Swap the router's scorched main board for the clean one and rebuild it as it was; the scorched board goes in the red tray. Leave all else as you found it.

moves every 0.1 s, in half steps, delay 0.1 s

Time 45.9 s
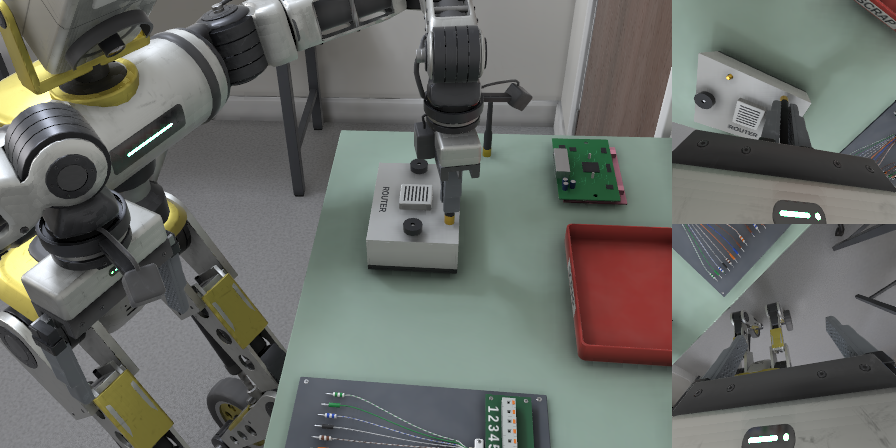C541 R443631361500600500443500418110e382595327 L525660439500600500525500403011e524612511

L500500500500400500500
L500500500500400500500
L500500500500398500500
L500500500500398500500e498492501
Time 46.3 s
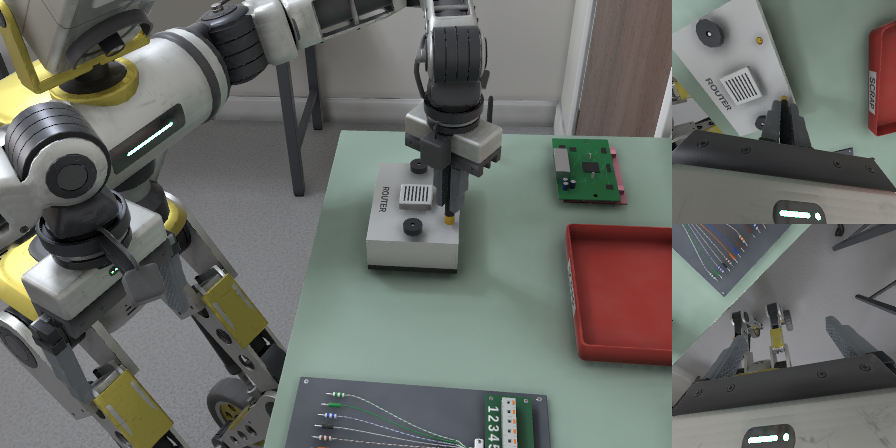C541 R443631361500600500443500418110e382595327 L525660439500600500580500440011e524611511

L500500500498400501500
L500500500498400501500
L500500500500400500500
L500500500500398500500e498490501
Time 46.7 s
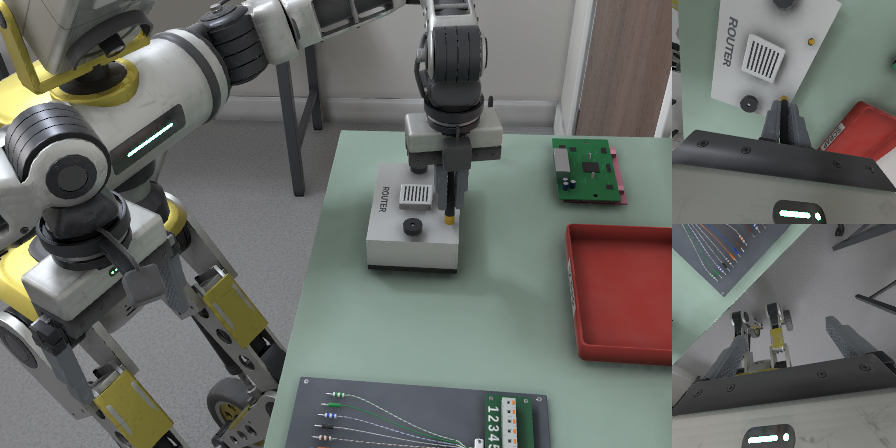C541 R443631361500600500443500418110e382595327 L525660439500600500599500512011e524610511

L500500500500398500500
L500500500500400500500
L500500500500400500500
L500500500500400500500e498492501
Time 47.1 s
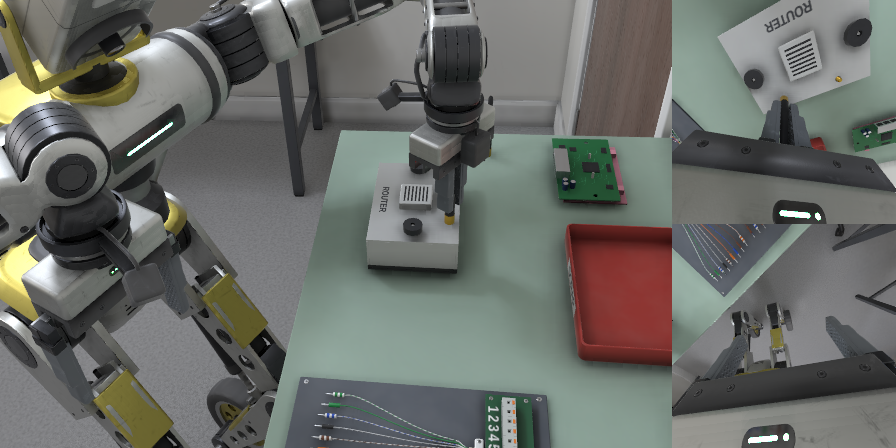C541 R443631361500600500443500418110e382595327 L525660439500600500555500584011e523608511

L500500500500398500500
L500500500500398500500
L500502500500400500500
L500502500500400500500e497490505
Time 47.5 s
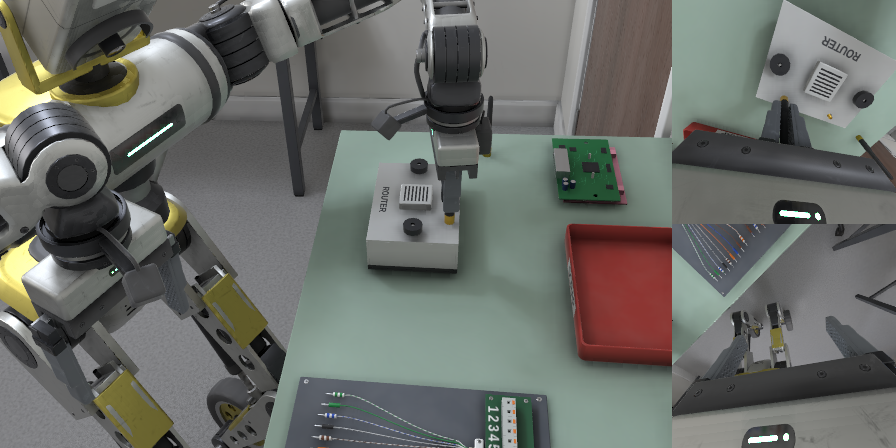C541 R443631361500600500443500418110e382595327 L525660439500600500481500598011e523607511

L500502500498398501500
L500502500500398500500
L500502500500406500500
L500502500498442501500
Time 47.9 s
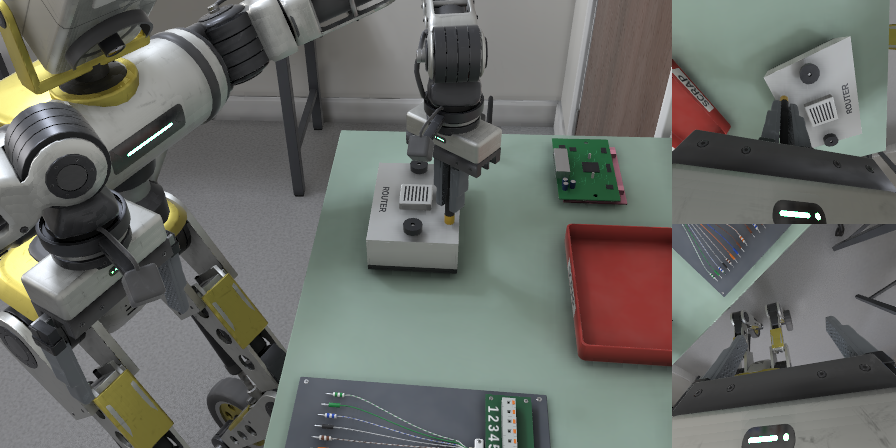C541 R443631361500600500443500418110e382595327 L525660439500600500418500558011e523605511

hold
L500502500500498500500
hold
L500502500500500500512
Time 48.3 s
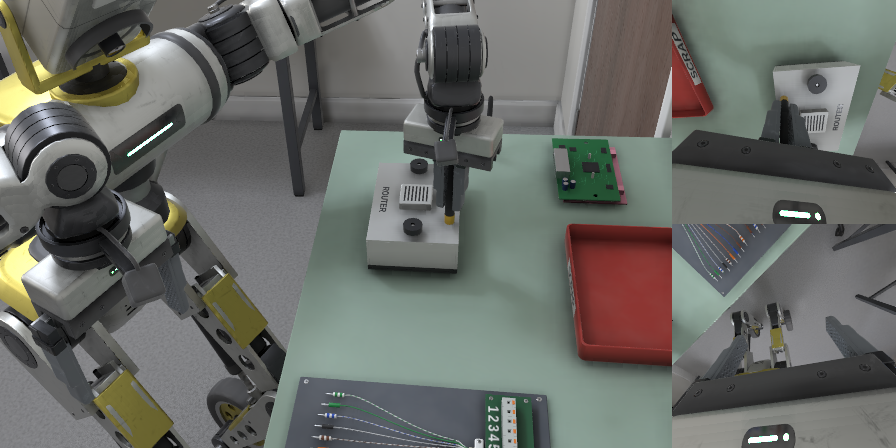C541 R443631361500600500443500418110e382595327 L525660439500600500410500543011e523605511

hold
L500500500
hold
L500500500500508500500
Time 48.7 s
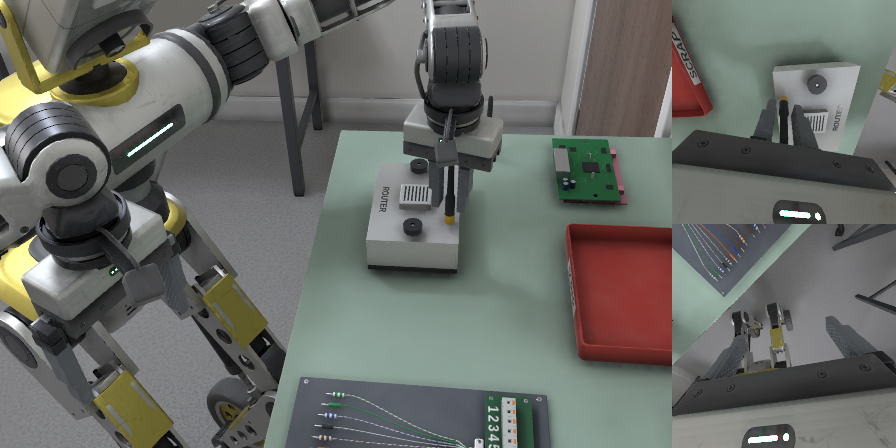C541 R443631361500600500443500418110e382595327 L525660439500600500410500543023e523605511

L500500500500546500500e499496502
L500500500500586500500
L500498500500604500500
L500500500500606500500
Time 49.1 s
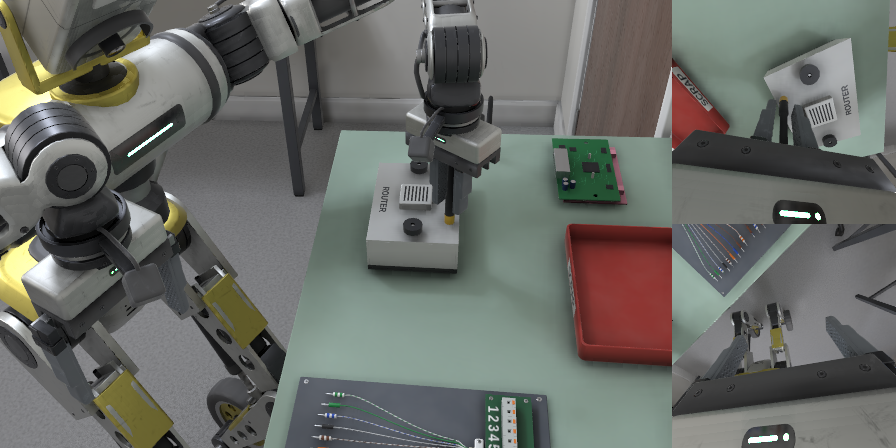C541 R443631361500600500443500418110e382595327 L525660439500600500437500578023e523605511

L500500500500606500500
L500500500498608501500e501506502
L500500500500608500500
L500500500499606498500
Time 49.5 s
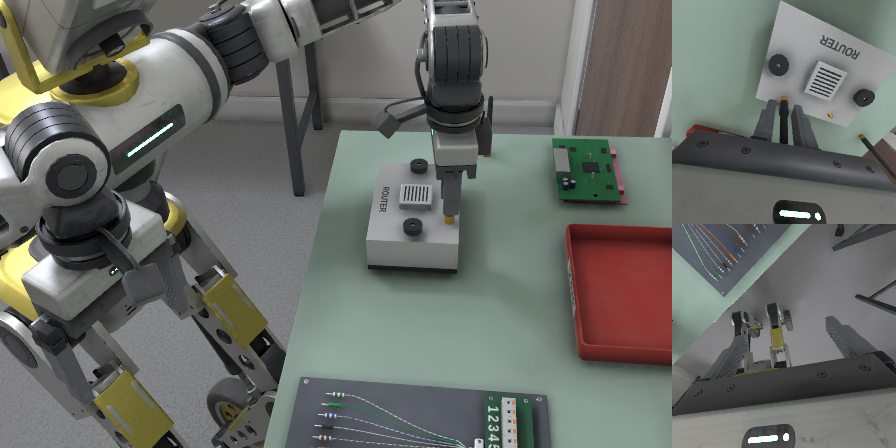C541 R443631361500600500443500418110e382595327 L525660439500600500523500597023e523608511

L500502500500606500500e501504502
L500502500500606500500
L500500500500608500500
L500500500500608500500
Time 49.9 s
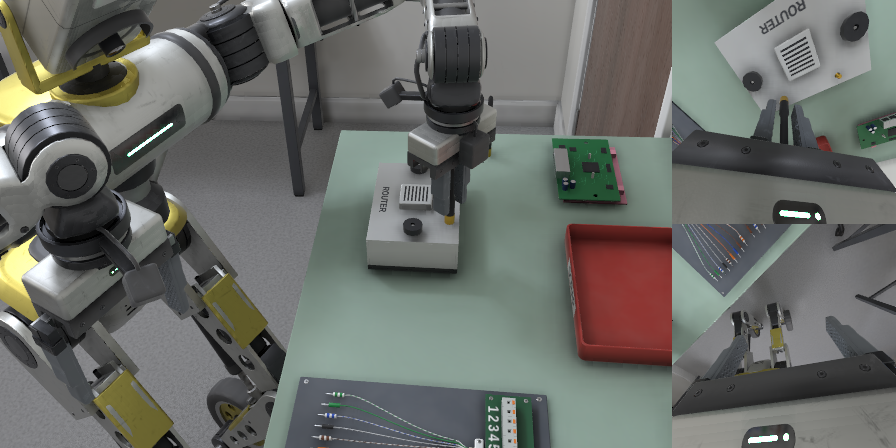C541 R443631361500600500443500418110e382595327 L525660439500600500581500559023e523609511

L500500500500606500500e500500500
L500500500500606500500
L500498500500608500500
L500500500500608500500
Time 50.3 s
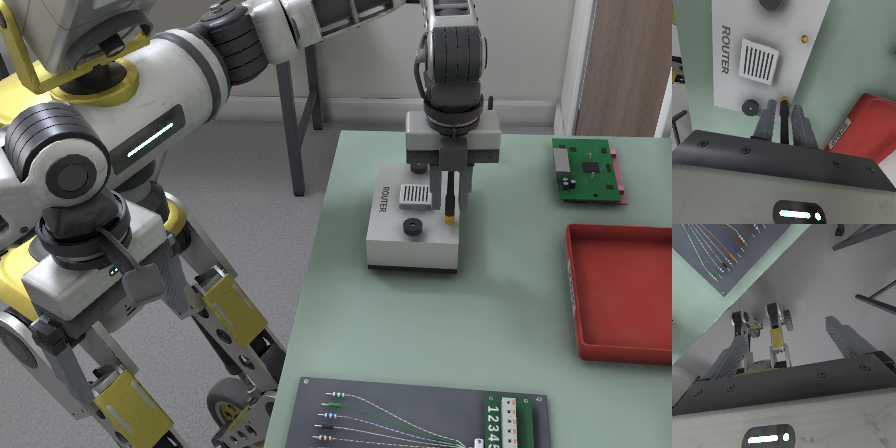C541 R443631361500600500443500418110e382595327 L525660439500600500596500471023e524610511

L500500500500606500500
L500500500500606500500e500500500
L500500500500608500500
L500500500500608500500
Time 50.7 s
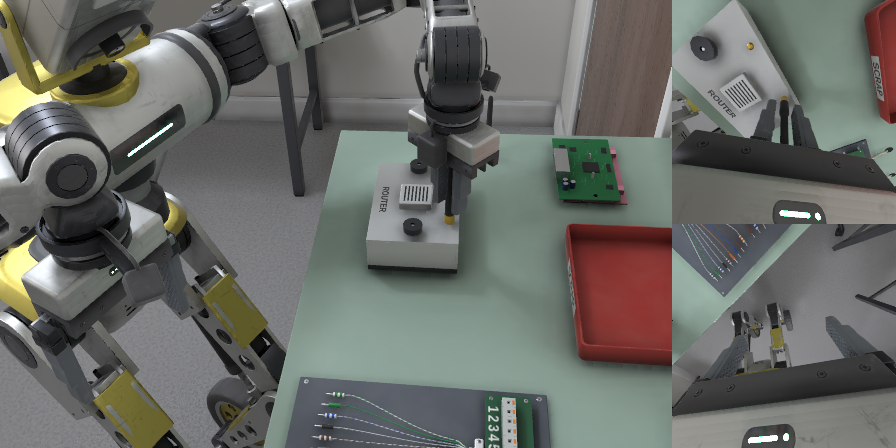C541 R443631361500600500443500418110e382595327 L525660439500600500544500410023e524611511

L500502500500606500500
L500500500500606500500
L500500500500608500500e500502500
L500500500500608500500
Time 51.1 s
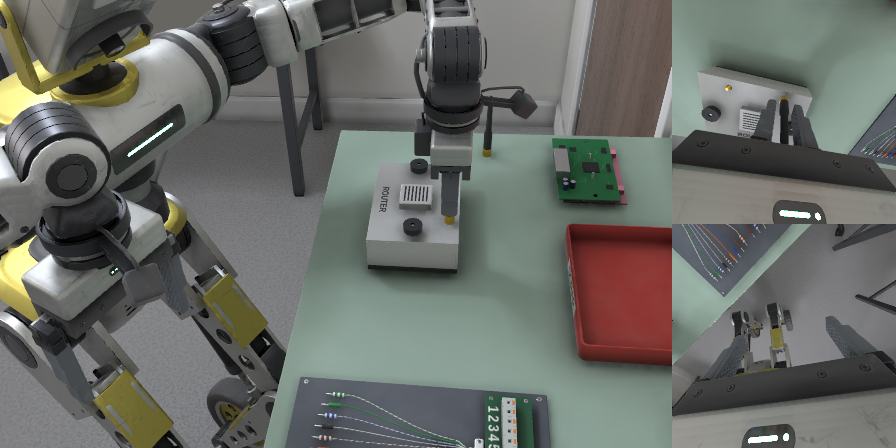C541 R443631361500600500443500418110e382595327 L525660439500600500475500403023e524613511

L500500500500606500500
L500500500500598500500
L500500500500562500500
hold
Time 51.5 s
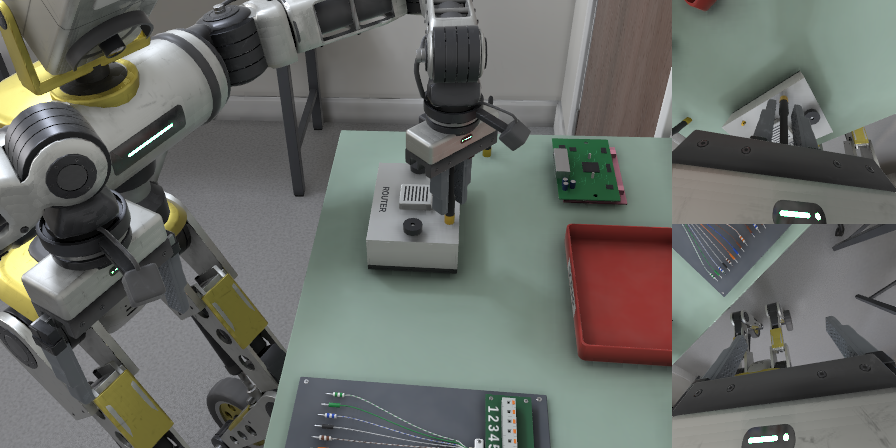C541 R443631361500600500443500418110e382596327 L525660439500600500416500446023e524614511

hold
L500500500500500500500
hold
L500500500500500500485
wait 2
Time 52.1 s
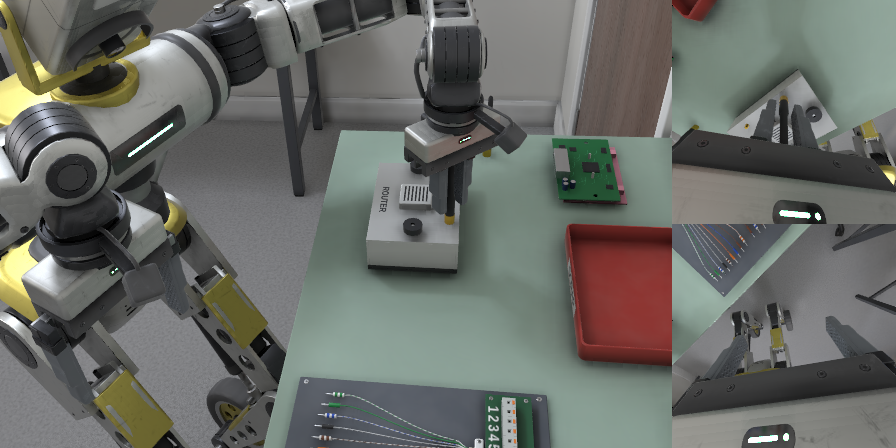C541 R443631361500600500443500418110e382596327 L525660439500600500414500449017e524614511

L500500500
L500500500500492500500
L500500500500454500496e499492502
L500500500500414500500
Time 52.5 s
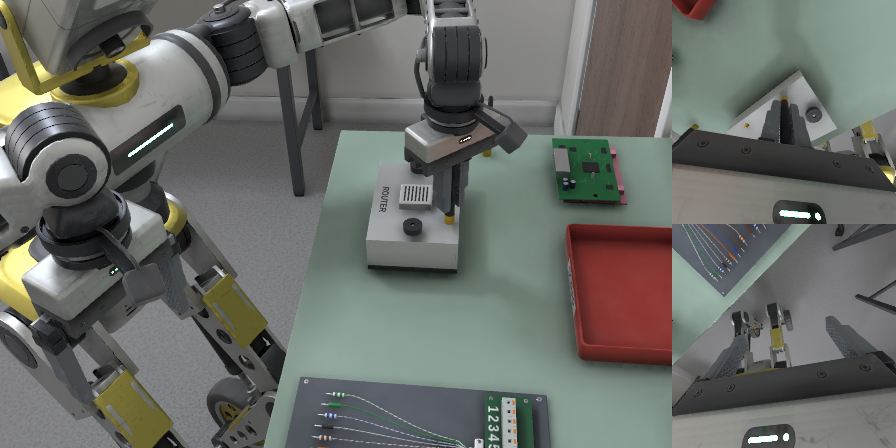C541 R443631361500600500443500418110e382596327 L525660439500600500415500447012e524614511

L500500500500398500500
L500500500500394500500
L500500500500392500500e498488501
L500500500500392500500
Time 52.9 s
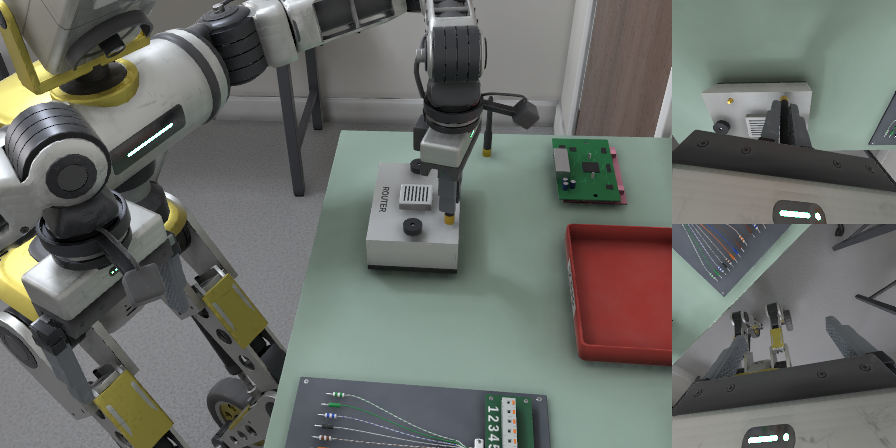C541 R443631361500600500443500418110e382595327 L525660439500600500481500402012e524612511

L500500500500394500500
L500500500500394500500
L500500500500392500500
L501500502500392500500e498492501
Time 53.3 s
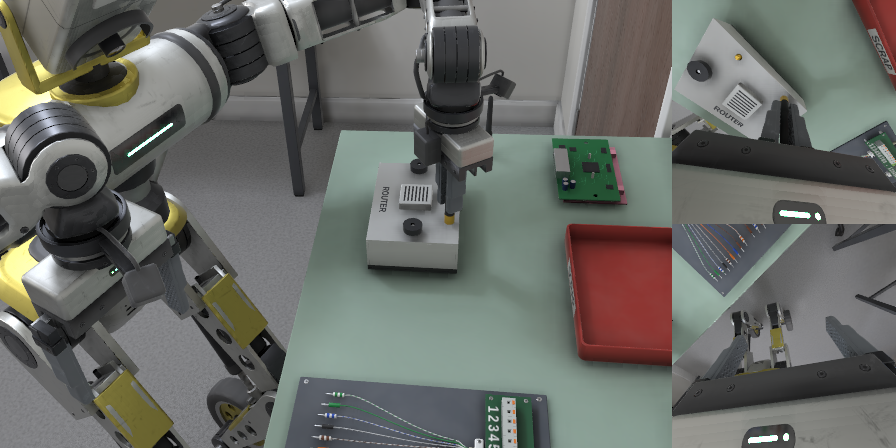C541 R443631361500600500443500418110e382595327 L525660439500600500550500413012e524611511

L501500502500394500500
L501500502500394500500
L501500502500392500500
L500500500500392500500e498490501
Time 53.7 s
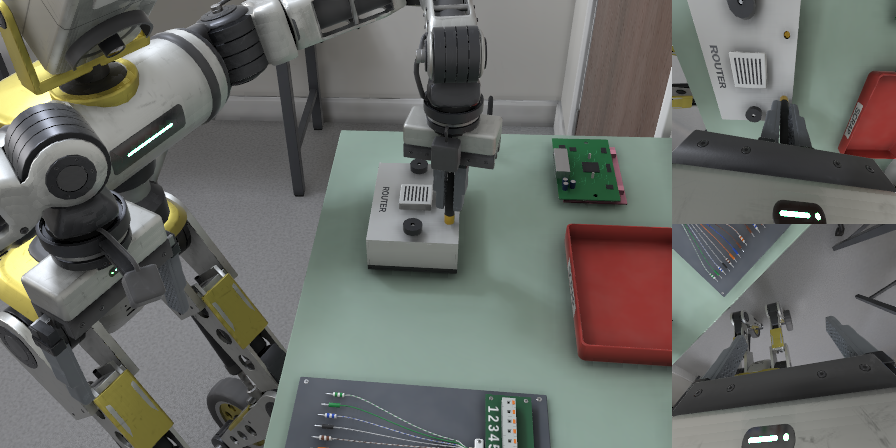C541 R443631361500600500443500418110e382595327 L525660439500600500599500487012e524610511

L500500500500394500500
L501500502498394501500
L501500502498392501500
L498500501500392500500e498490501
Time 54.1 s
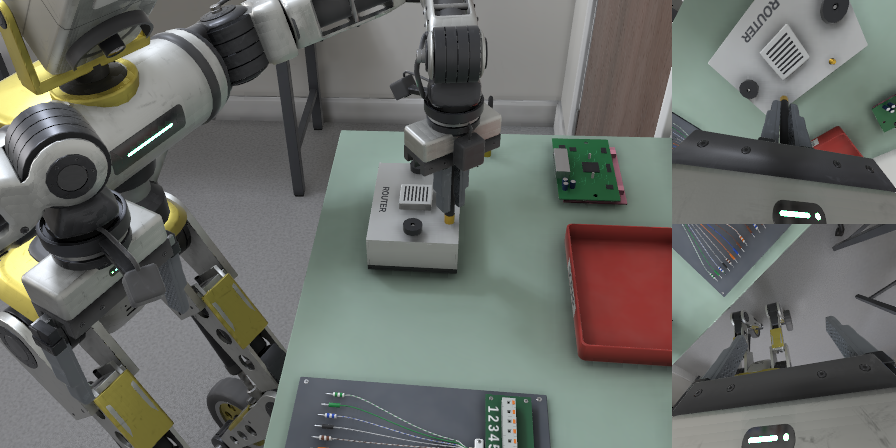C541 R443631361500600500443500418110e382595327 L525660439500600500584500555012e523609511

L498500501500394500500
L498500501500394500500
L498500501501392502500
L498500501501392502500e498490501
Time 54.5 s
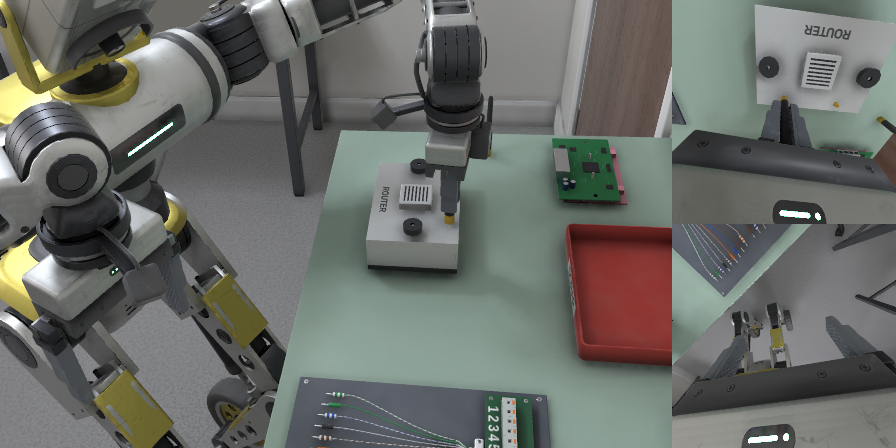C541 R443631361500600500443500418110e382595327 L525660439500600500517500598012e523608511

L498500501500394500500
L498500501500394500500
L500500500500394500500
L500500500498400501500e498494499
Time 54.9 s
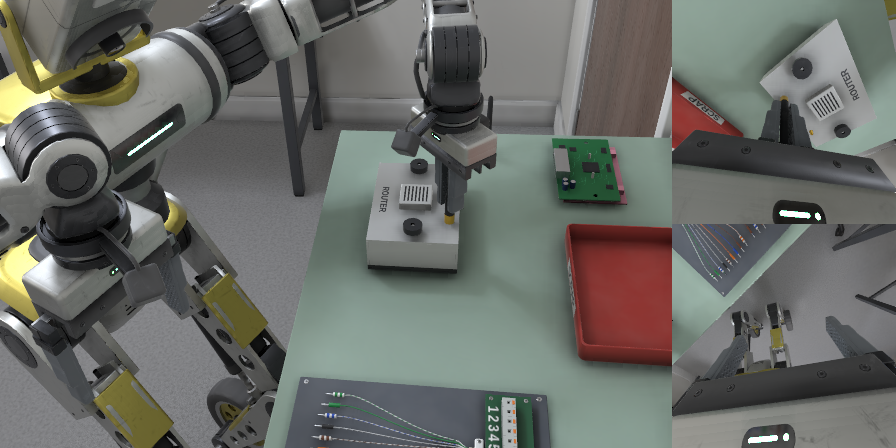C541 R443631361500600500443500418110e382595327 L525660439500600500432500574012e523606511

L500500500498438501500
L500500500500478500500
hold
hold
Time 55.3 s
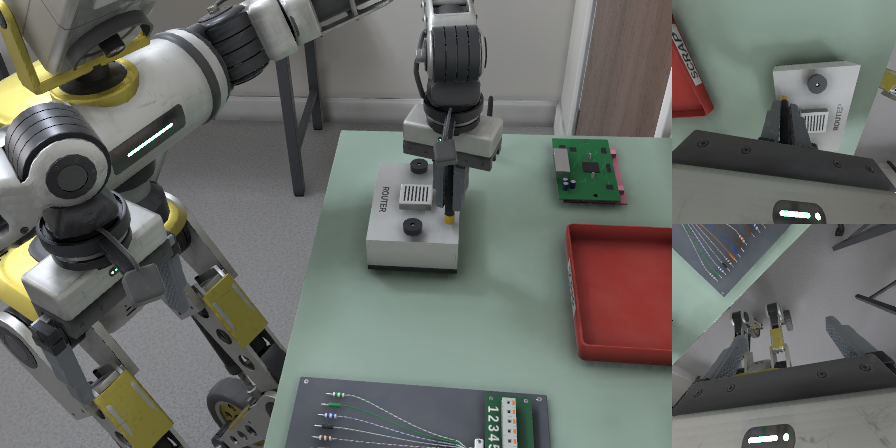C541 R443631361500600500443500418110e382595327 L525660439500600500410500543012e522605511

L500500500500500500511
hold
hold
hold
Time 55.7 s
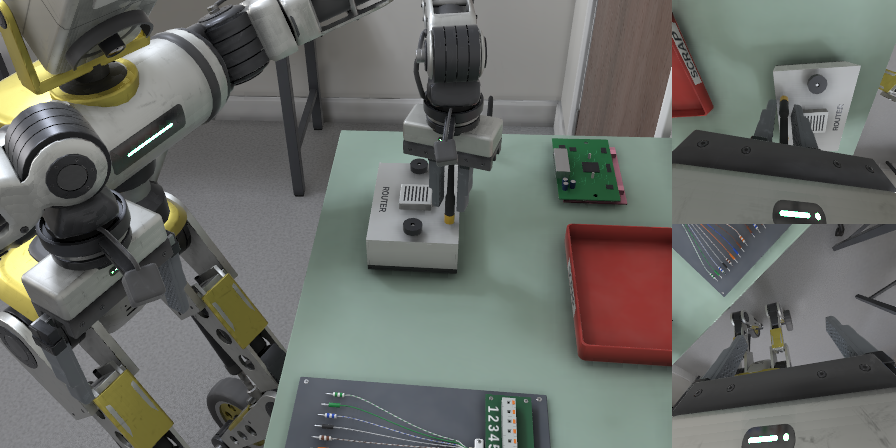C541 R443631361500600500443500418110e382595327 L525660439500600500410500543023e522605511

L500502500500508500500
L500500500500546500500
L500500500500586500500
L500500500500604500500e501502502
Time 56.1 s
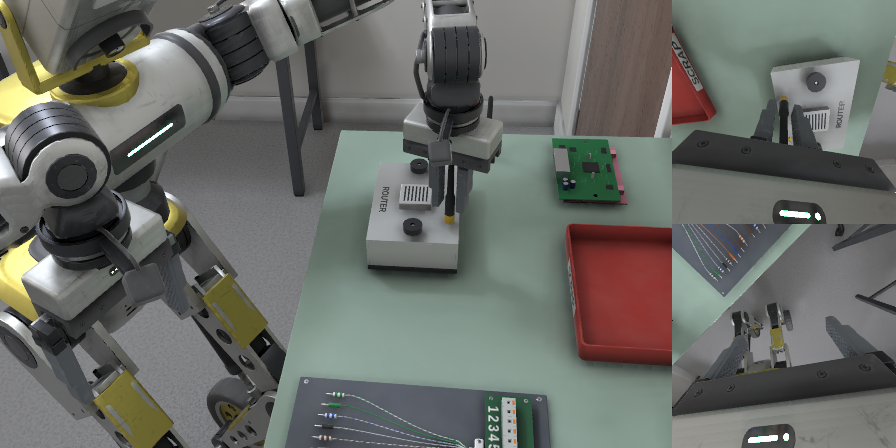C541 R443631361500600500443500418110e382595327 L525660439500600500417500556023e523606511

L500500500500606500500
L500498500500606500500
L500500500500606500500
L500500500500608500500
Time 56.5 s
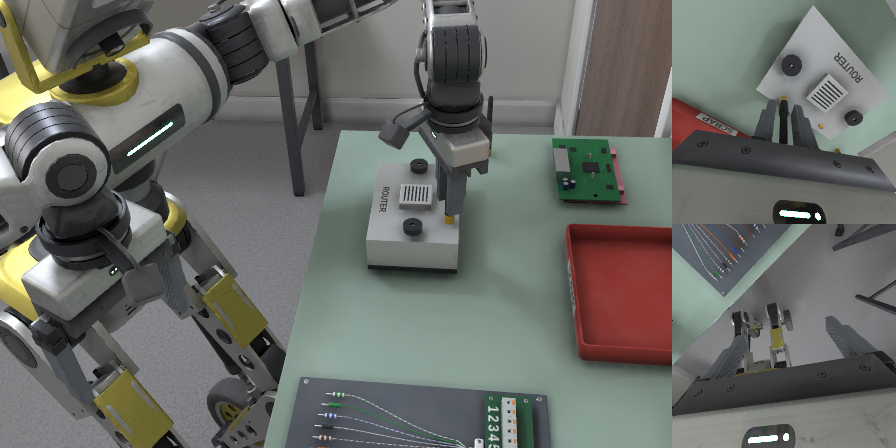C541 R443631361500600500443500418110e382595327 L525660439500600500492500600023e523607511

L500500500500608500500e500502500
L500500500500606500500
L500500500500606500500
L500500500500608500500
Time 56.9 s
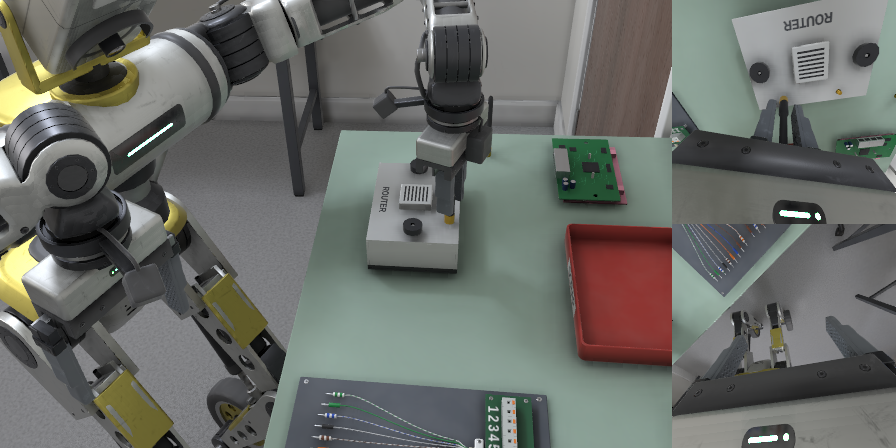C541 R443631361500600500443500418110e382595327 L525660439500600500567500574023e523609511

L500500500500608500500
L500500500500606500500e500500500
L500500500500606500500
L500500500500608500500
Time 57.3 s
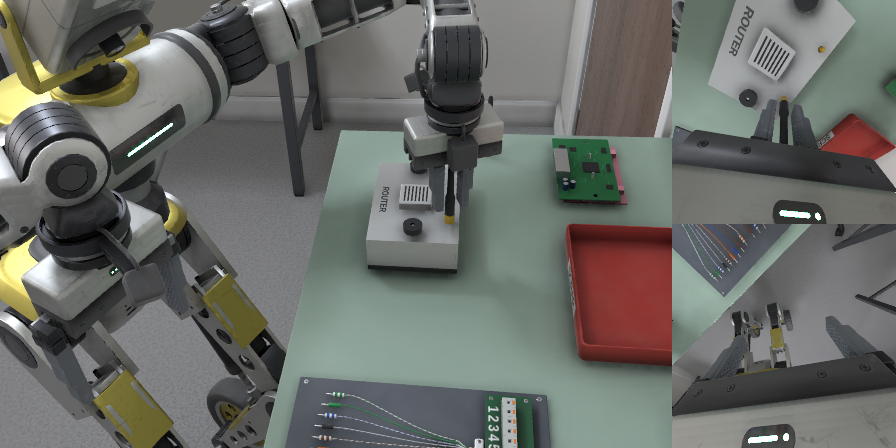C541 R443631361500600500443500418110e382595327 L525660439500600500599500512023e524610511

L500500500500608500500
L500500500500606500500
L500500500500606500500e500500500
L500500500500608500500
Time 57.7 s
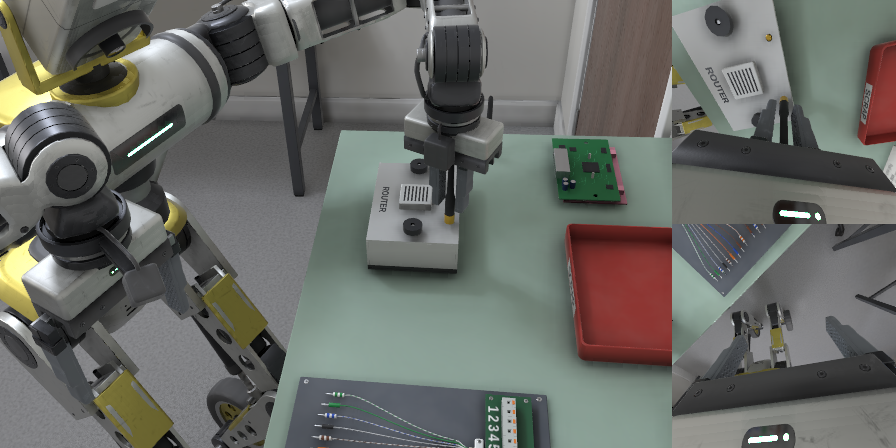C541 R443631361500600500443500418110e382595327 L525660439500600500570500428023e524611511

L500498500500608500500
L500500500500606500500
L500500500500606500500
L500500500500608500500e500500500
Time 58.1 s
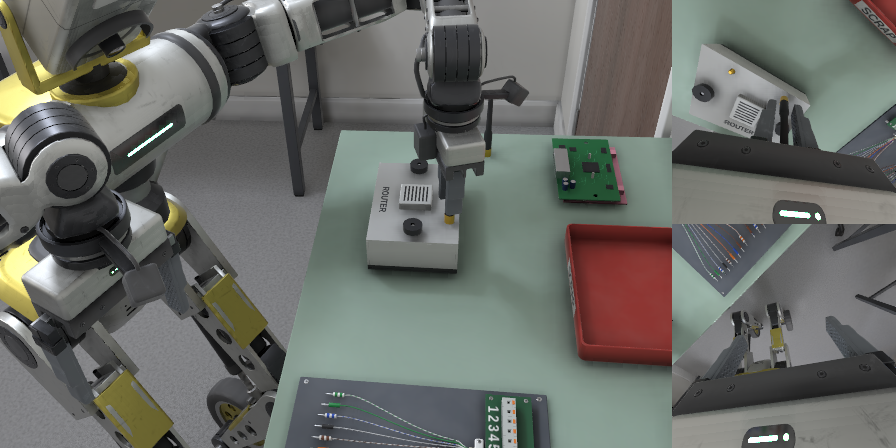C541 R443631361500600500443500418110e382595327 L525660439500600500496500400023e524613511

L500500500500608500500
L500500500500606500500
L500500500500598500500
L500500500500562500500
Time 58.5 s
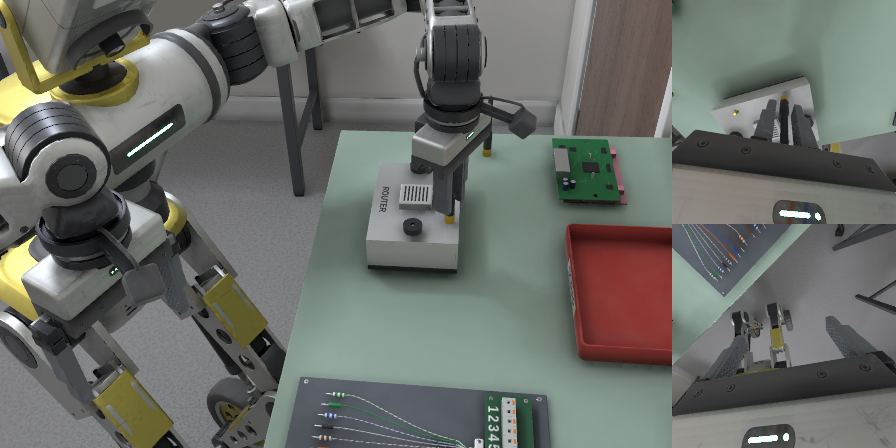C541 R443631361500600500443500418110e382595327 L525660439500600500425500434023e524614511

L500500500500522500500
hold
hold
L500500500500500500486
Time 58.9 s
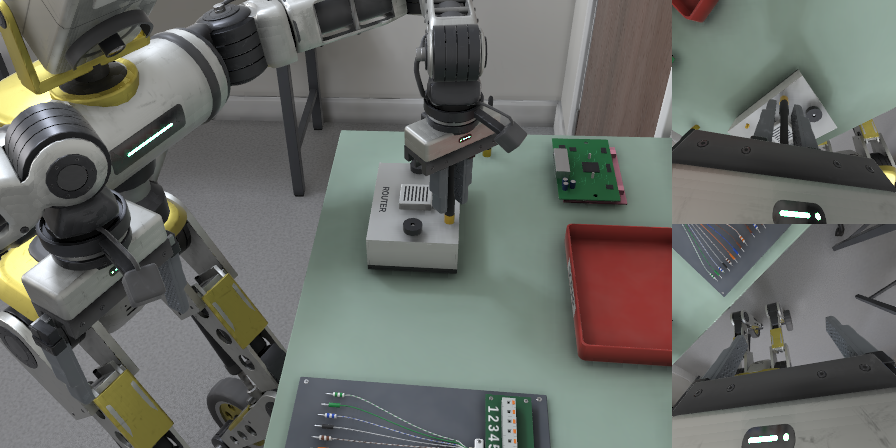C541 R443631361500600500443500418110e382595327 L525659439500600500414500449023e524614511

hold
hold
L500500500500498500496
L500500500500474500496
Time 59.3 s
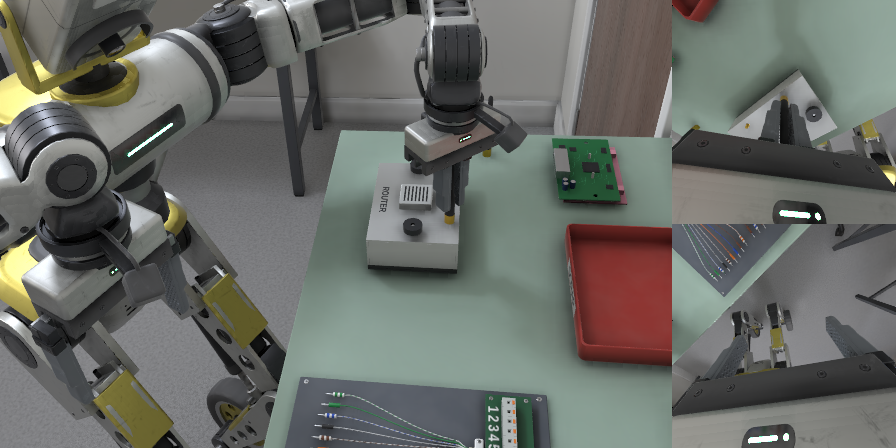C541 R443631361500600500443500418110e382595327 L525659439500600500414500450012e524614511

L500500500500432500500e498488501
L500500500500404500500
L500500500500396500500
L500500500500394500500
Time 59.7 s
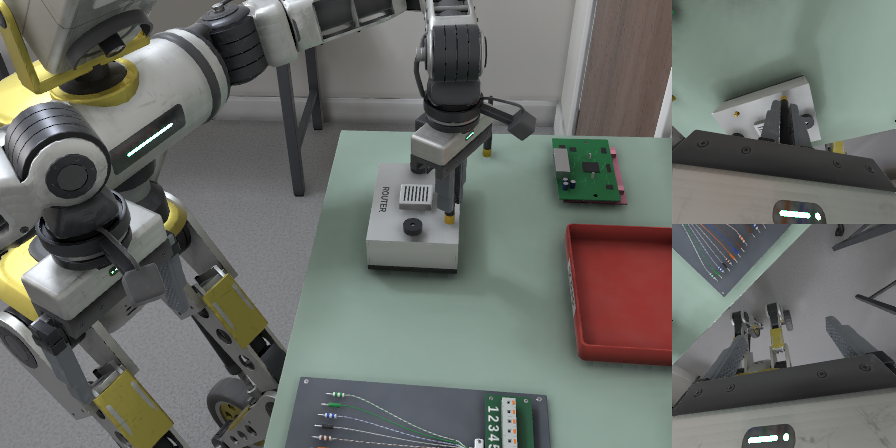C541 R443631361500600500443500418110e382595327 L525659439500600500452500412012e524612511

L500500500500392500500
L500500500500392500500e499492502
L500500500500392500500
L500500500500394500500
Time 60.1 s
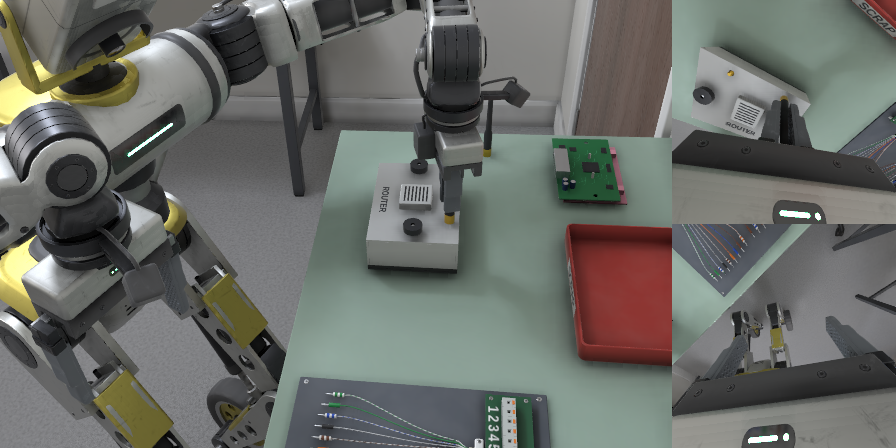C541 R443631361500600500443500418110e382595327 L525659439500600500531500405012e524611511

L500500500500394500500
L500500500500392500500e499494502
L500500500498392501500
L500500500498394501500
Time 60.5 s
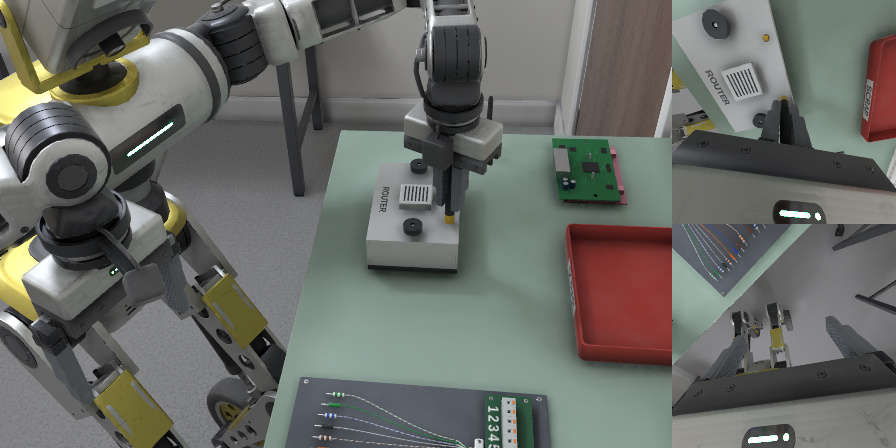C541 R443631361500600500443500418110e382595327 L525659439500600500586500449012e524611511

L500500500500394500500e497488505
L500500500500392500500
L500500500500392500500
L500500500500394500500
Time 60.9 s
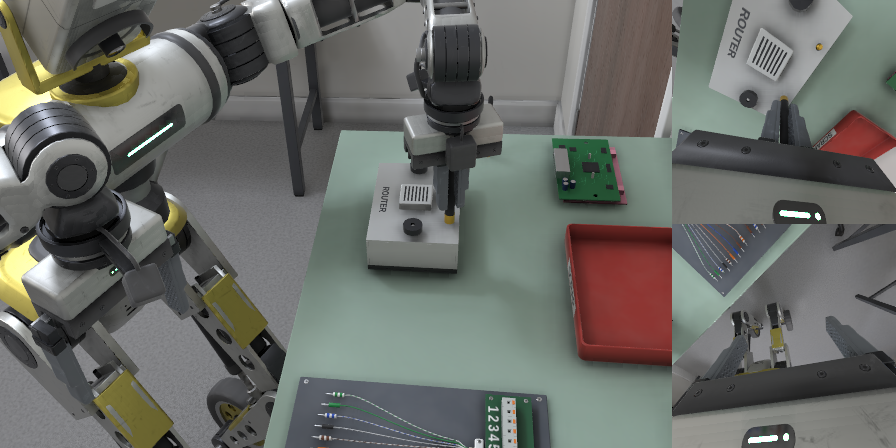C541 R443631361500600500443500418110e382595327 L525659439500600500596500527012e523609511

L500500500500394500500
L498500501500392500500e497490505
L498500501498392501500
L498500501498394501500
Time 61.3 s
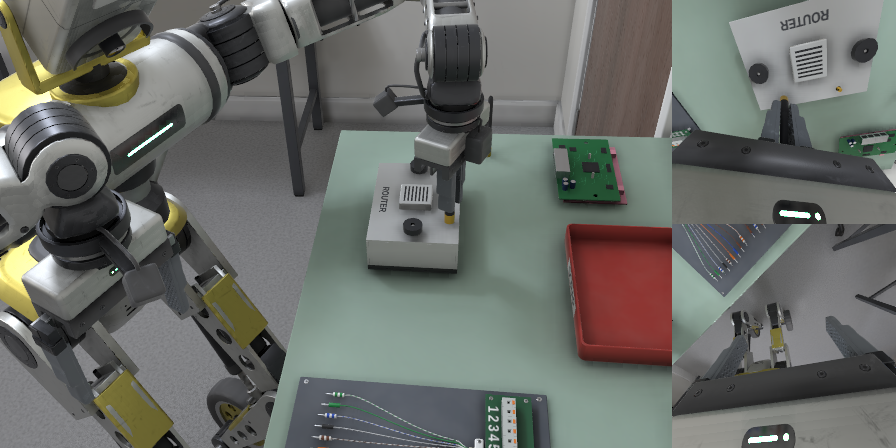C541 R443631361500600500443500418110e382595327 L525659439500600500537500593012e523607511

L500500500500394500500
L500500500501392502500e498490501
L500500500500392500500
L500500500500394500500
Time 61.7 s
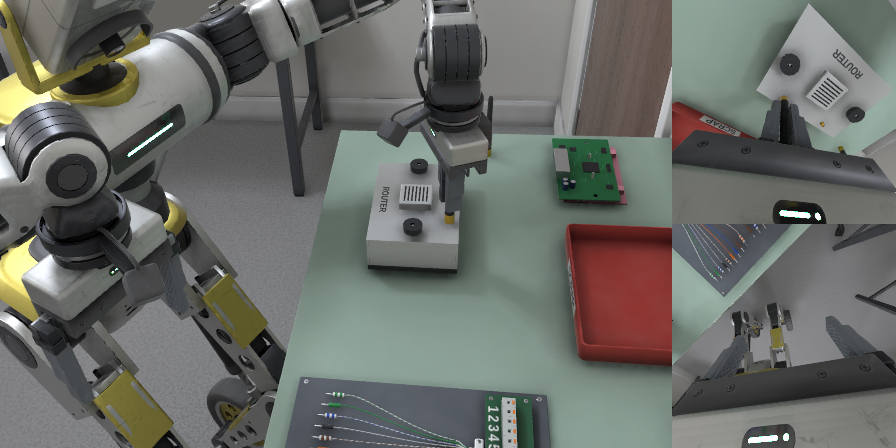C541 R443631361500600500443500418110e382595327 L525659439500600500467500594012e523606511

L500500500500394500500
L500500500500418500500
L500500500500460500500
hold
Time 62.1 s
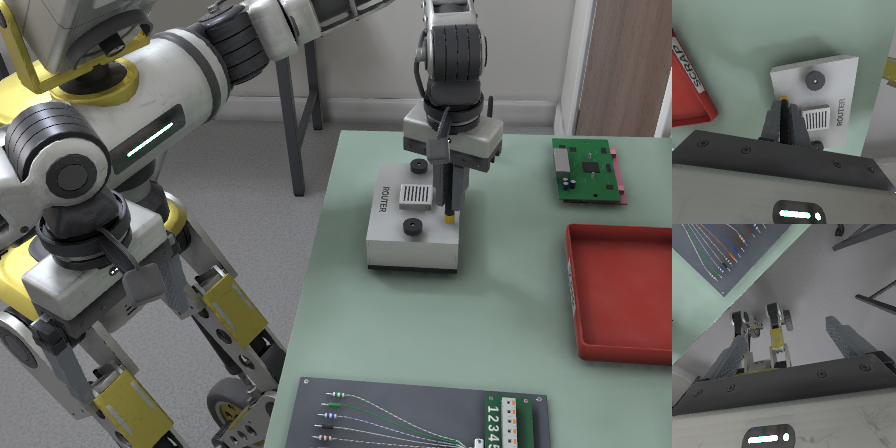C541 R443631361500600500443500418110e382595327 L525659439500600500411500545012e523605511

hold
L500502500500500500511
hold
hold
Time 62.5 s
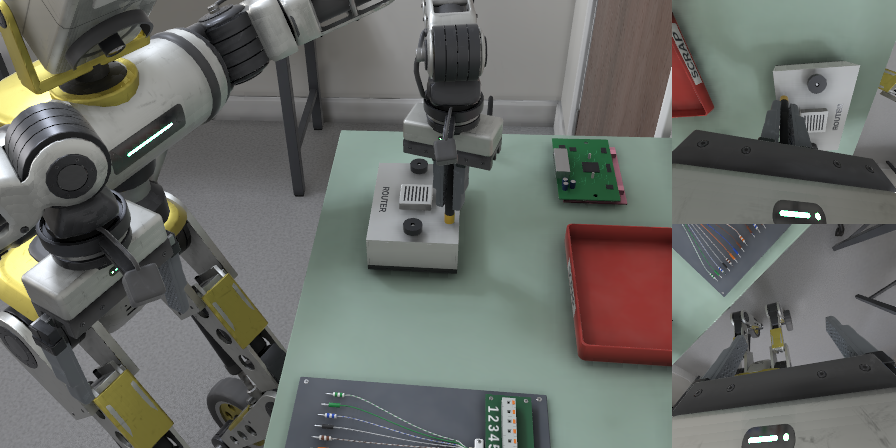C541 R443631361500600500443500418110e382595327 L525659439500600500410500543014e523605511

L500500500
L500498500500508500500
L500498500500546500500e499496502
L500500500500586500500
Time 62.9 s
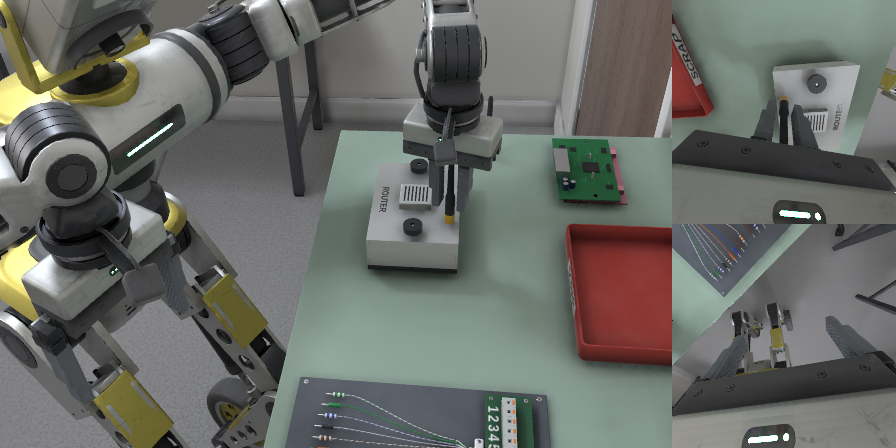C541 R443631361500600500443500418110e382595327 L525659439500600500411500545023e523606511

L500500500500602500500
L500500500500606500500
L500500500500608500500e501504502
L500500500500608500500
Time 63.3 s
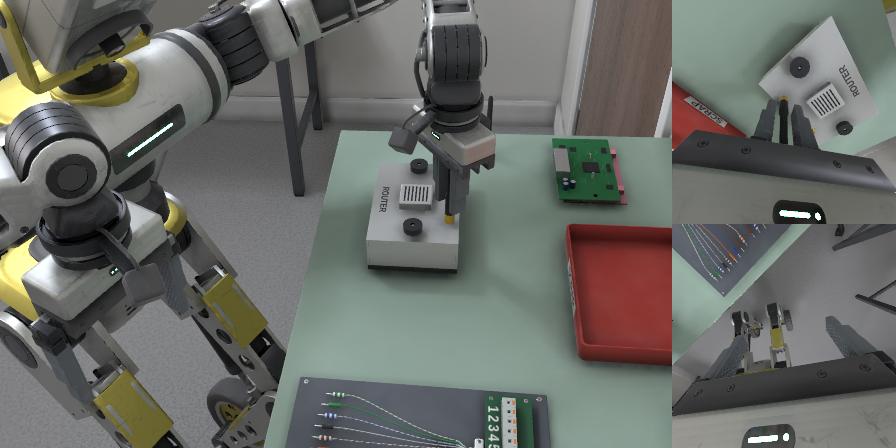C541 R443631361500600500443500418110e382595327 L525659439500600500473500596023e523607511

L500500500500606500500
L500502500500606500500
L500500500500608500500e501504502
L500500500500608500500
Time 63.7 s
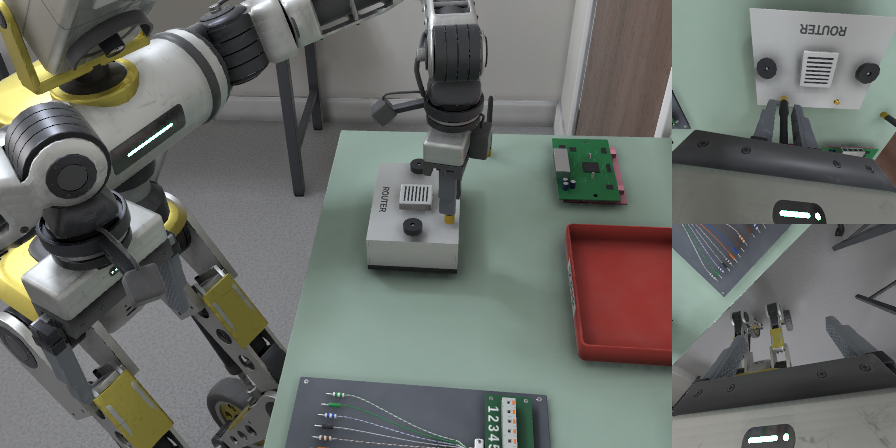C541 R443631361500600500443500418110e382595327 L525660439500600500551500586023e523608511

L500500500500606500500
L500500500500606500500
L500500500500606500500e501502502
L500500500500608500500
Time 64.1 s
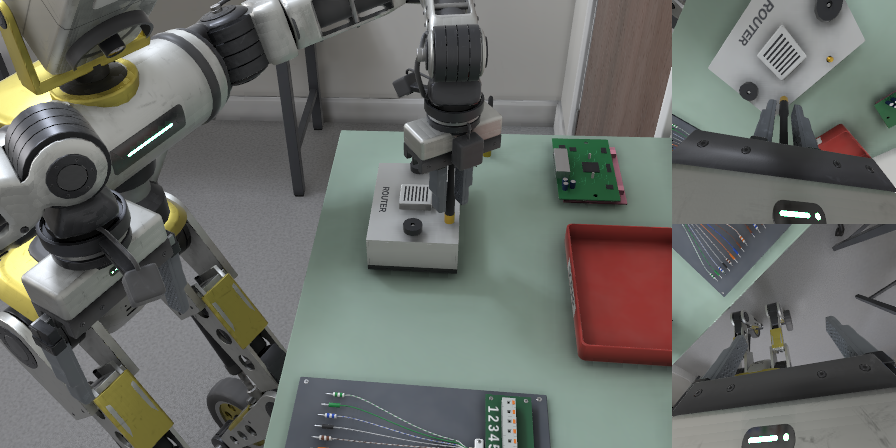C541 R443631361500600500443500418110e382595327 L525659439500600500595500532023e524610511

L500500500500608500500
L500500500500606500500
L500500500500606500500e500500500
L500500500500608500500
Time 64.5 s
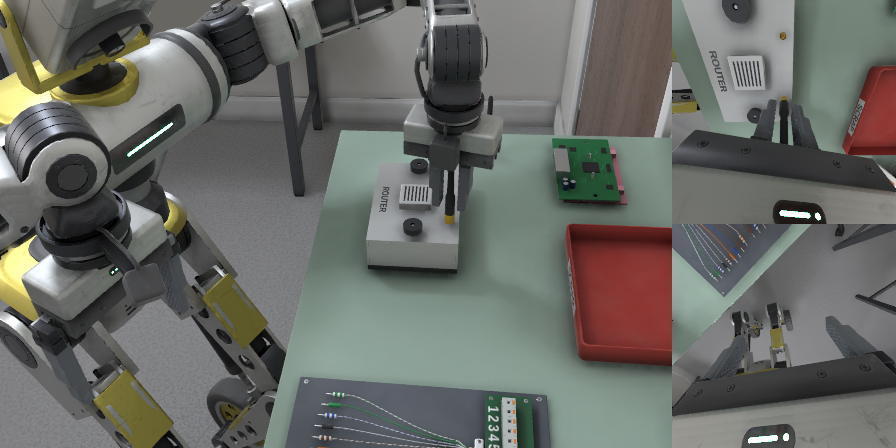C541 R443631361500600500443500418110e382595327 L525659439500600500583500444023e524611511

L500500500500608500500
L500500500500606500500
L500500500500606500500
L500500500500608500500e500502500
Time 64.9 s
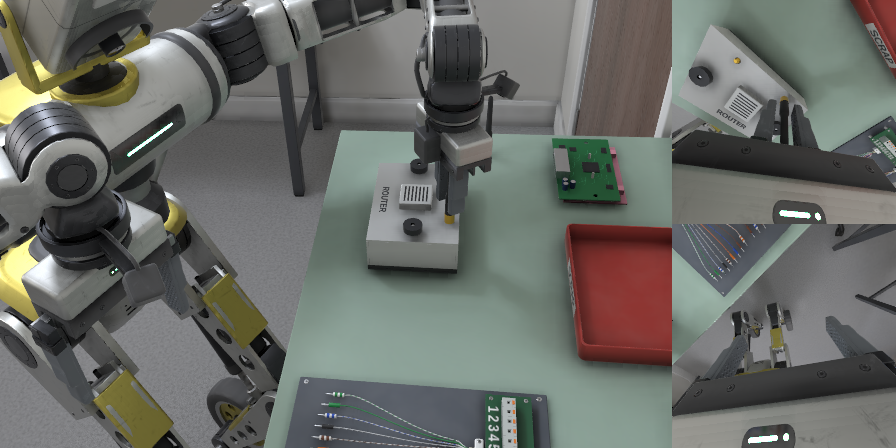C541 R443631361500600500443500418110e382595327 L525659439500600500516500401023e524612511

L500500500500608500500
L500500500500606500500
L500502500500606500500
L500500500500600500500e500500500
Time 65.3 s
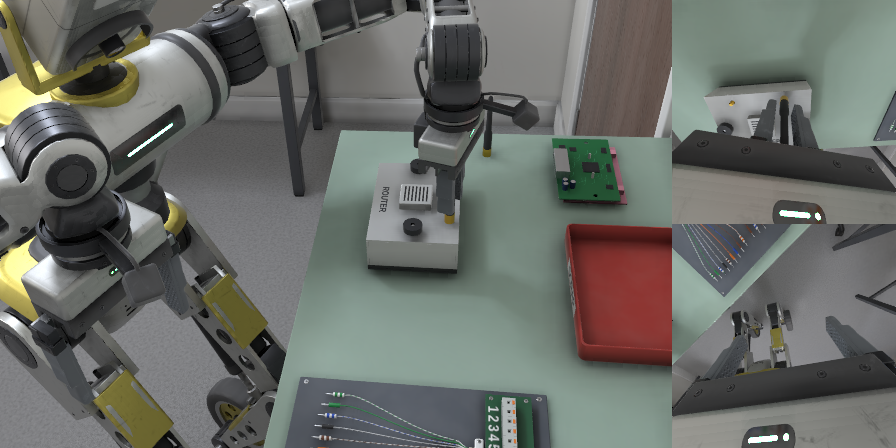C541 R443631361500600500443500418110e382596327 L525659439500600500439500421023e524614511

L500500500500562500500
hold
L500500500500502500500
hold
